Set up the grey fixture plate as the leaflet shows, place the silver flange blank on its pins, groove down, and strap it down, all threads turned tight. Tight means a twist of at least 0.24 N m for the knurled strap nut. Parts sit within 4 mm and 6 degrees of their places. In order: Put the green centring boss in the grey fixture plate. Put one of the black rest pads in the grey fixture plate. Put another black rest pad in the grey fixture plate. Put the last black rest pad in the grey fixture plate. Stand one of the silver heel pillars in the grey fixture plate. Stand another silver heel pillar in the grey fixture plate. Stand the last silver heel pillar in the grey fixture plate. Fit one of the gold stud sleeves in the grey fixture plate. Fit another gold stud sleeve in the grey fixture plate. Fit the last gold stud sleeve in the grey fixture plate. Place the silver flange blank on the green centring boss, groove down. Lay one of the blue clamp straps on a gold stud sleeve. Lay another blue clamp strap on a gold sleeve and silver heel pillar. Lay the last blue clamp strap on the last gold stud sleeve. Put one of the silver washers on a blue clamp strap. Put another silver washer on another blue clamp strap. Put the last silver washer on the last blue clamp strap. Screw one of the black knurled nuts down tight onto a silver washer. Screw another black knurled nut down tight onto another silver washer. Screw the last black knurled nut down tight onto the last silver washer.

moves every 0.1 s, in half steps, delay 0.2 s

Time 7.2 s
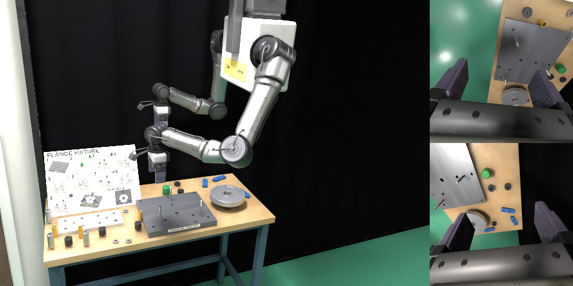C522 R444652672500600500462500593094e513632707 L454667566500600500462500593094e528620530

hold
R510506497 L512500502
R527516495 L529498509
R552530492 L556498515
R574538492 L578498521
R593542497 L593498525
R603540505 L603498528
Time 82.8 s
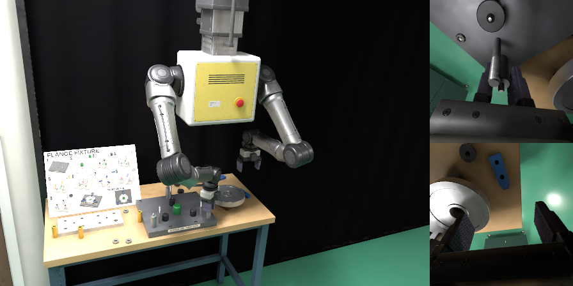C522 R560701667500600500592500539094e601647597 L509725601500600500545500589023e474644536

L500496500
L500478500e496496494
L500456500e496488488
L500440500e501480481
L496434499500502500500
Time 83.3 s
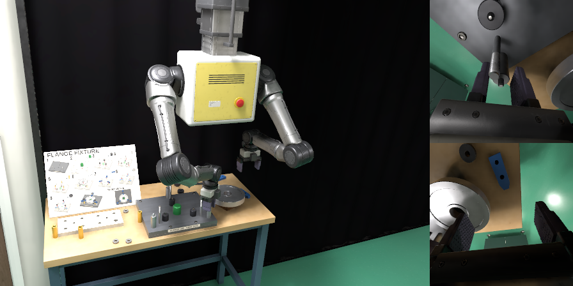C522 R560701667500600500592500539094e601647597 L509721601500600500545500589033e473643536

L477446498500506500500
L452464497500512500500
L419480495500520500500
L396488492500526500500e398506487
L381496491499530502500e379506492
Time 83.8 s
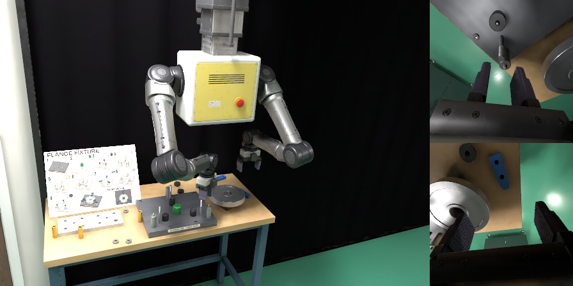C522 R560701667500600500592500539094e601647597 L503708601501600500551500586033e470639531

L377500492499532502500e370498498
L377504492500530500500e366488503
L379506492500530500500
L379510492500532500500
L379514492500532500500
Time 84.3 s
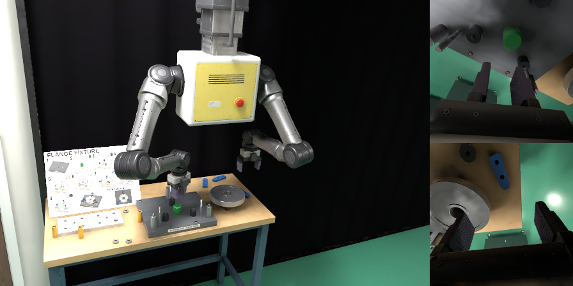C522 R560701667500600500592500539094e601647597 L471707598500600499573500568033e438638529

L381522491500530500500
L385532493500528500500
L400546494500524500500e414466536
L423558494502520501500e445484532
L456556496502512501500
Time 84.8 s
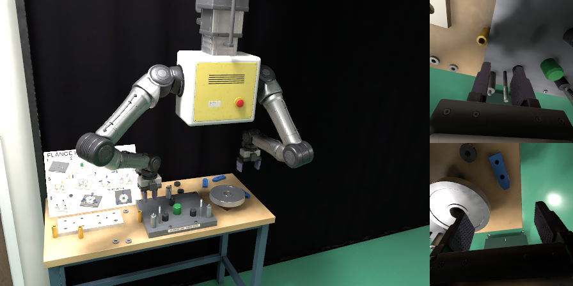C522 R559701667500600500592500539094e601647597 L439713596500600500589500545033e405628535

L484544498500504500500
L498524499
hold
hold
hold
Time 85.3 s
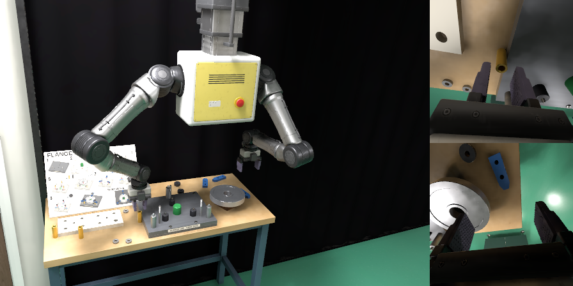C522 R560701667500600500592500539094e601647597 L431724596500600500592500539033e399628540

L503512499
L502526501
L500532500
L500530500
L500524500
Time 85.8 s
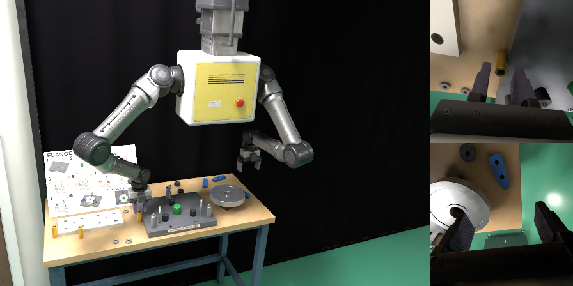C522 R560701667500600500592500539094e601647597 L431728596500600500592500539033e400630540

L500518500
hold
L500502500
L500500500
hold
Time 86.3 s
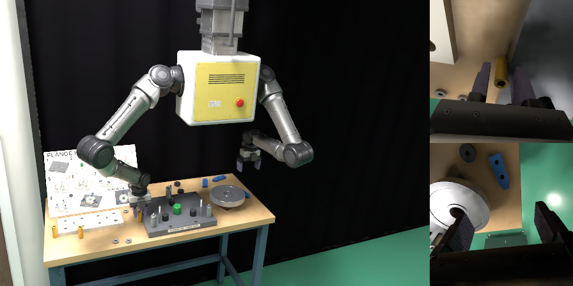C522 R560701667500600500592500539094e601647597 L431733596500600500592500539033e403633541

L500500500500500500467
hold
hold
hold
hold
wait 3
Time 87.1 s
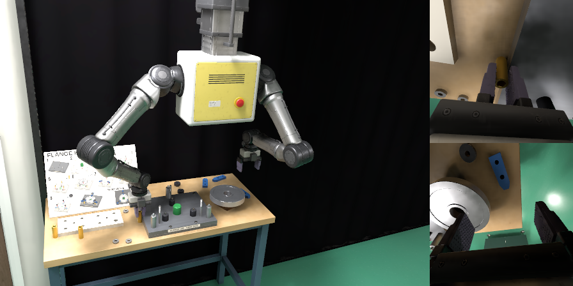C522 R560701667500600500592500539094e601647597 L431733596500600500592500539018e403633541

hold
L500498500
L500492500
L500476500
L500456500
L499426504
L496404511
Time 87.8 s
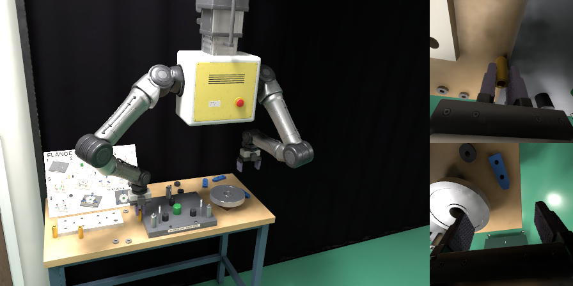C522 R560701667500600500592500539094e601647597 L431729596500600500592500539018e402632540

L492398533
L491402558
L504414581
L521430590
L553450585
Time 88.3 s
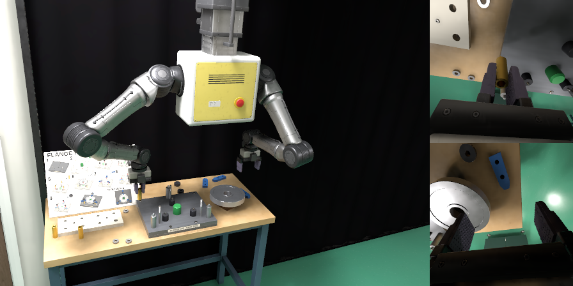C522 R559701667500600500592500539094e601647597 L429704605500600500592500539018e392622541

L581464574
L601478562
L606490553e593602555
L593504548
L573514545
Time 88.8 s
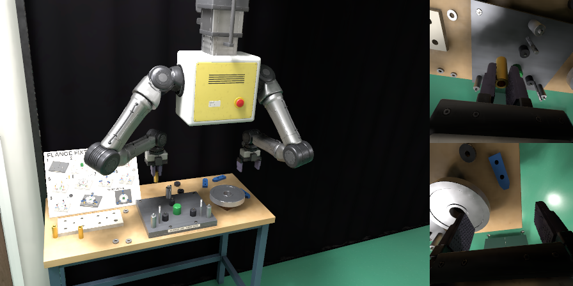C522 R560701667500600500592500539094e601647597 L448694624500600500592500539018e405644552

L542526531
L518530515
L503520503
hold
hold
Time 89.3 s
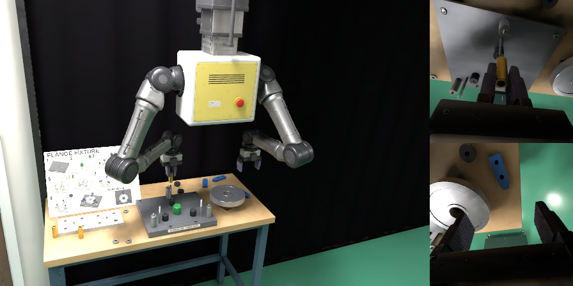C522 R560701667500600500592500539094e601647597 L462699633500600500592500539018e420658562

hold
L498508499
L498516499
L500516500
L500512500
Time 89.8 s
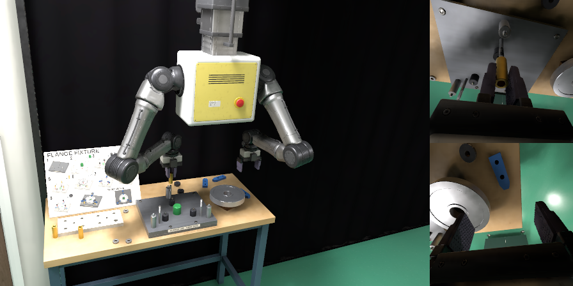C522 R560701667500600500592500539094e601647597 L462700633500600500592500539018e420658562

L500510500
L500510500
hold
L501502498
hold
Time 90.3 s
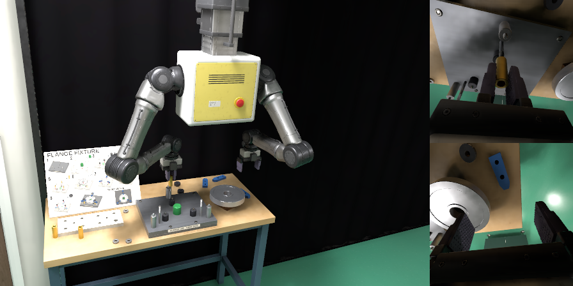C522 R560701667500600500592500539094e601647597 L462704633500600500592500539018e421658562

L500500500
L499502502
L500518500
L500540500
L500556500
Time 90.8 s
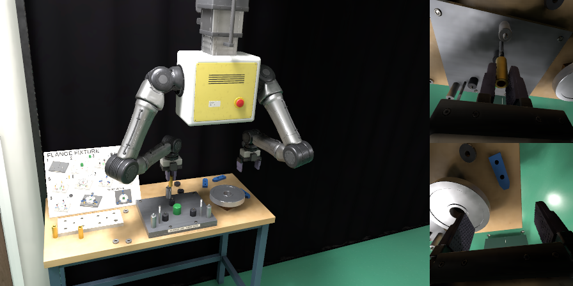C522 R560701667500600500592500539094e601647597 L462705633500600500592500539018e421658562

L500564500
L500566500
L500560500
L500542500
L500524500
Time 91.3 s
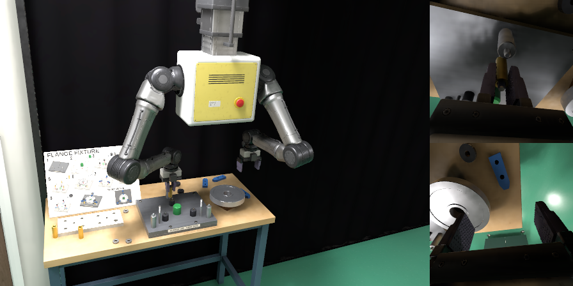C522 R560701667500600500592500539094e601647597 L462721632500600500592500539018e422659562

L500510500
L500502500
hold
hold
L500502500500500500515
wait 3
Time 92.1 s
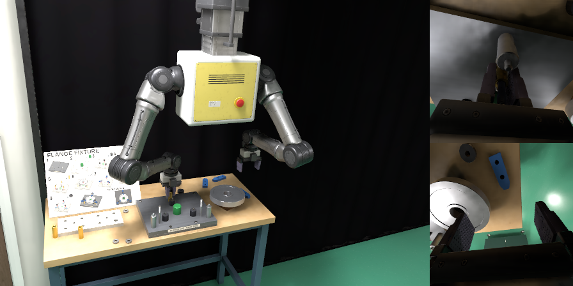C522 R560701667500600500592500539094e601647597 L462725632500600500592500539018e424660563

hold
hold
L500488500e491498501
L500466500
L498446499
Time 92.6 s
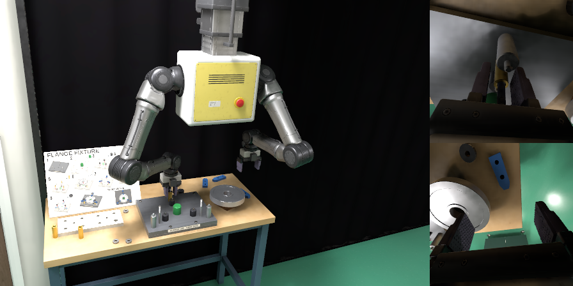C522 R560701667500600500592500539094e601647597 L462725632500600500592500539033e424660563

L500432500
L492436499
L477452498
L451470494
L422480485
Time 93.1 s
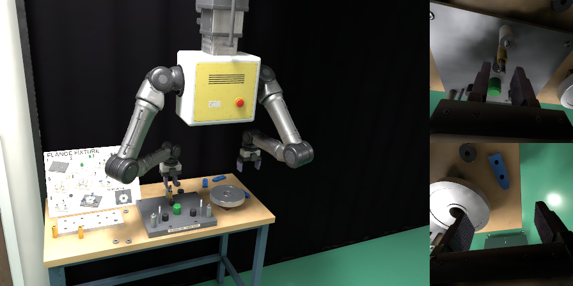C522 R560701667500600500592500539094e601647597 L460710632500600500592500539033e421658562

L400486475
L392492459e408422465
L395498445
L399500434
L407500424
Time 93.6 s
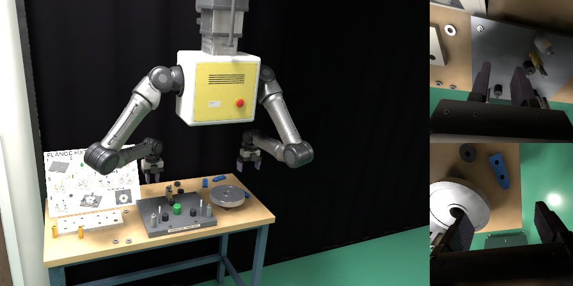C522 R560701667500600500592500539094e601647597 L437706625500600500592500539033e403646555

L412502415
L416504410
L422504408
L425506405e438386523
L427508406e433394553
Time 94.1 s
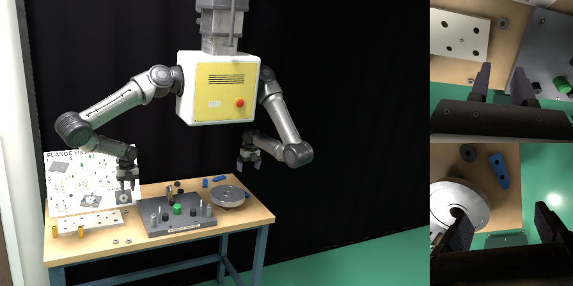C522 R560701667500600500592500539094e601647597 L413707603500600500592500539033e383615546

L426512408e436412572
L424514407e453434568
L422520408e475462542
L420524412e489482517
L425536422e506506496
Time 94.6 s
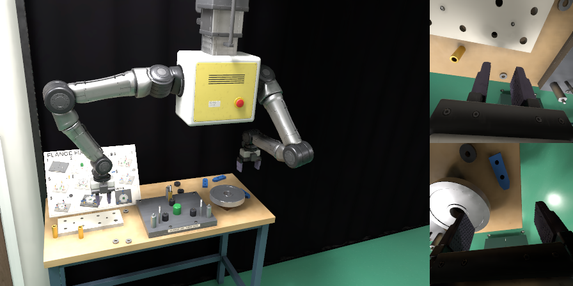C522 R560701667500600500592500539094e601647597 L393710578500600500592500539033e367589559

L434548436
L454554459
L477548476
L493532495
L499516502
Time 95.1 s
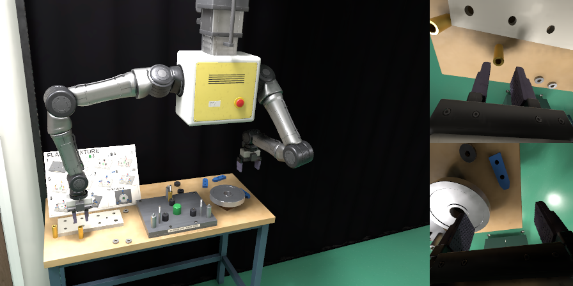C522 R560701667500600500592500539094e601647597 L376721561500600500592500539033e368593557

hold
hold
hold
L499512502
L498526499
L500532500
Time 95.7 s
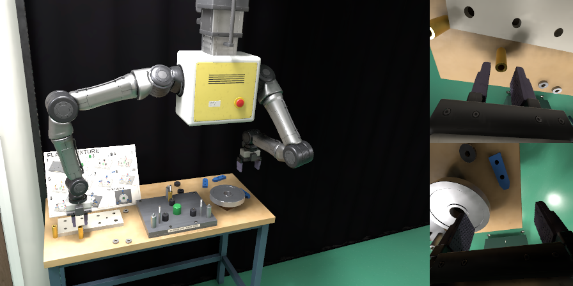C522 R560701667500600500592500539094e601647597 L376724561500600500592500539033e370597556

L500530500
L500524500
L500518500
hold
hold
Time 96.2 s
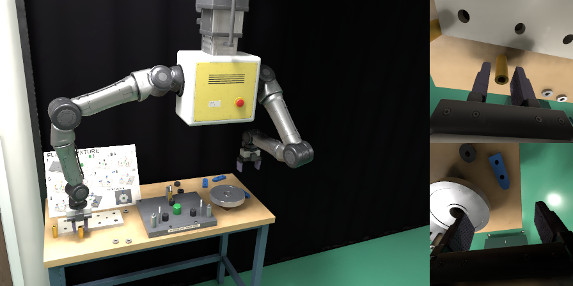C522 R560701667500600500592500539094e601647597 L375732561500600500592500539033e372604555

hold
L500500500500500500467
hold
hold
hold
hold
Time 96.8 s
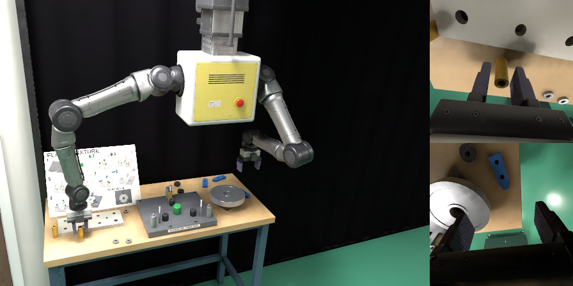C522 R560701667500600500592500539094e601647597 L375733561500600500592500539028e373605556

hold
hold
L500496500
L500486500
L499470497
L499448497
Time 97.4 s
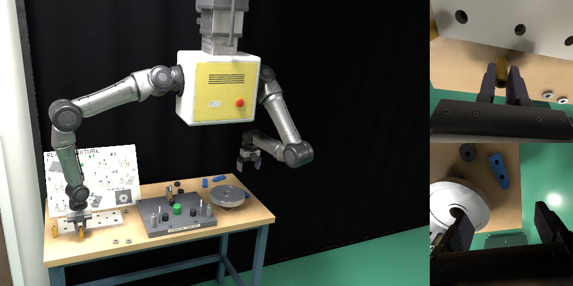C522 R560701667500600500592500539094e601647597 L376732561500600500592500539018e373605556

L503422499500502500500
L509408504500504500500
L519404507500508500500e454412570
Re500498500 L530406511501510498500e461418579
L546408515501516498500e474426567
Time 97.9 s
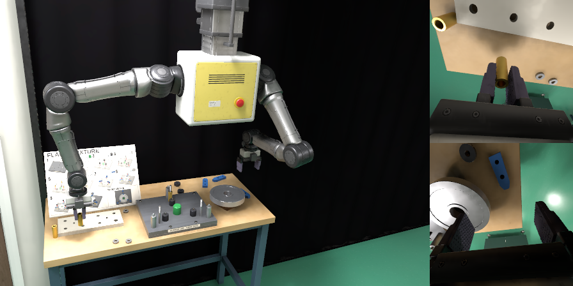C522 R559701667500600500592500539094e601647597 L377714561499600499593501537018e367589559

L565418516500524500500
L586444522500532500500
L601470528500538500500e502506494
L609488529500540500500e512532462
L613498530500542500500
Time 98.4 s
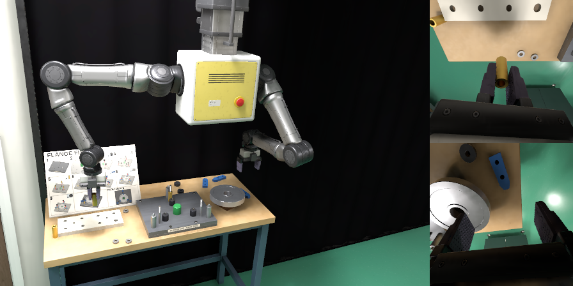C522 R559701667500600500592500539094e601646597 L393694567500600500599500516018e360573575

L612502532500542500500
L610502531501542498500
L610504531501542498500
L610504531500542500500
L612506532500542500500
